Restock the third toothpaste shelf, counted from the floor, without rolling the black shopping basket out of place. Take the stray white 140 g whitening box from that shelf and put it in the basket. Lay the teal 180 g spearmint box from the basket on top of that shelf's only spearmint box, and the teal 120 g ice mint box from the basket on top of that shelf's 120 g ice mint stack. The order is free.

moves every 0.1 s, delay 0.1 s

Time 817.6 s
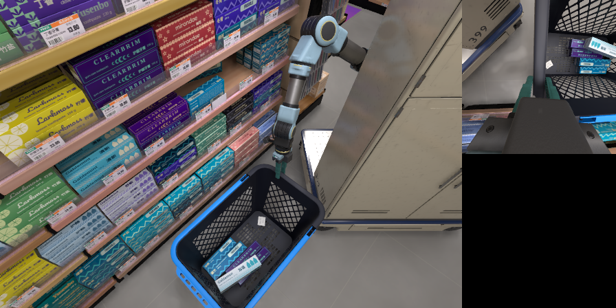C553 R548757411504598479427489433026e572627477

hold
hold
hold
R499500502501503500500
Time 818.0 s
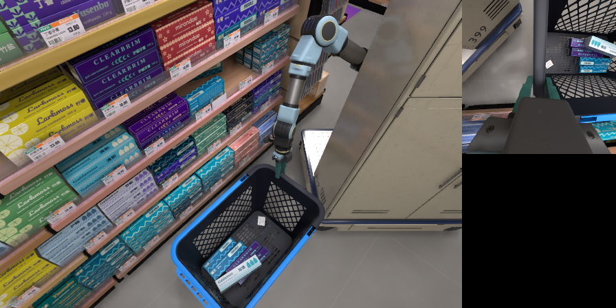C553 R548757411504598479426489434026e573626476

R500500501501500500500
R501500500500498500500
R501500500500496500524
hold
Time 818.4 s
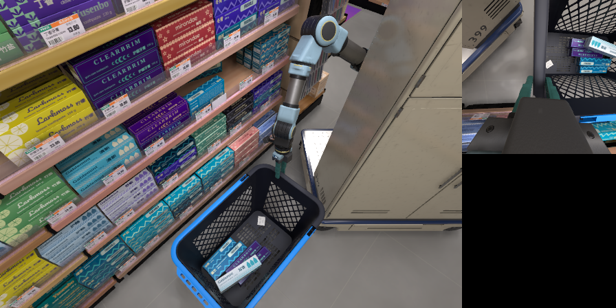C553 R548757411504598480427489433026e573627476

R501500499
R501499499500499500500
hold
hold
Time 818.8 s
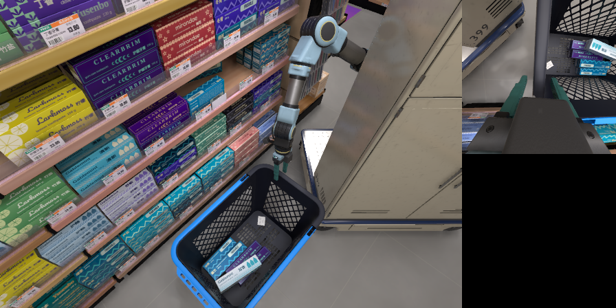C553 R549757411505598480429489431050e572627477

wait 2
R500482500
R498465501500501500503
R490459504501504503500
R481465509503508507506
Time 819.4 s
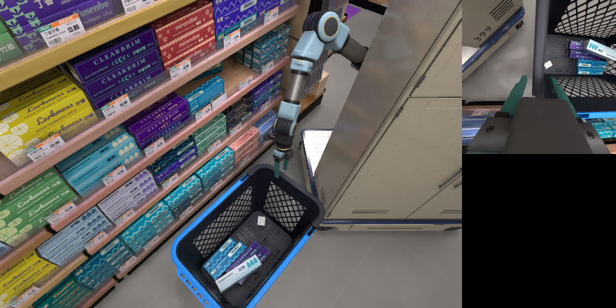C553 R548750411504598480428489431052e575623479

R474474511503512510500
R470484513504514511504
R469489515504514512500
R469488514504514512504e515486478
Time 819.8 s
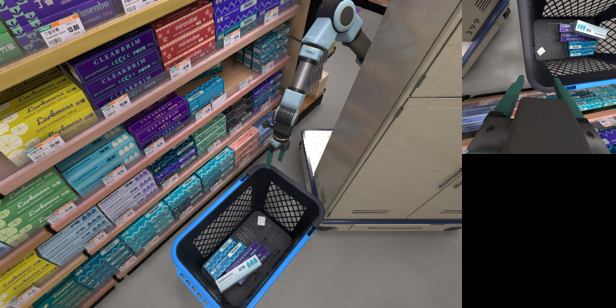C553 R538738415489598485420482443062e584613476

R470486516504515512500e513489482
R472486517504515512500e510492487
R473484518504514513500e509494490
R474482519504514513500e508494492
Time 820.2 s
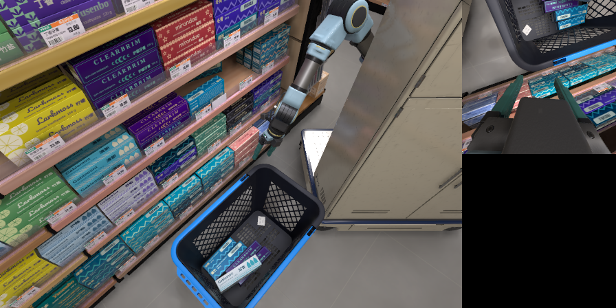C553 R525733422469595494414470459066e589608469

R476481521504514512500e507495495
R478480523504515512503e505496499
R479478523504515513500e503498502
R480477523504515512500e500499505
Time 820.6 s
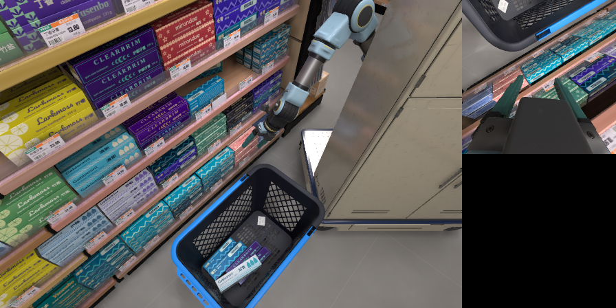C553 R514725430453588507414456476066e592606467

R482477524504514512500e498500508
R484476525504514512500e497501510
R487475525504514512500e497502510
R489474525504515512500e497502509
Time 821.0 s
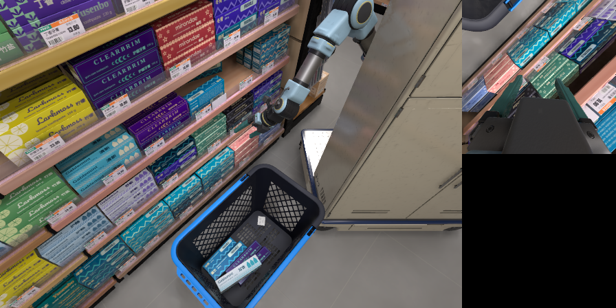C553 R506716440441577523420441491069e592606471

R491473526504515512500e500500504
R493473526505514512500e501499503
R496472526505514512500e500499504
R498472526504515512500e501498501
